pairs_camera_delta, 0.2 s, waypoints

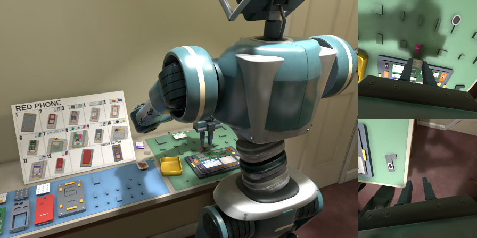R 421 74 1166, 0 90 44, 70 -31 64, 27. L 119 104 1185, 1 90 44, 92 -17 34, 24. Base. Camera 656, 0 -90 -44

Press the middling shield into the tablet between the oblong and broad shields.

R: position x=-1 y=+0 z=+0 | L: position x=+12 y=+29 z=-33 rotation rx=-0.4 ry=-0.3 rz=-0.2 grip=-24 | base forward=+0 left=+0 turn_left=+0.0
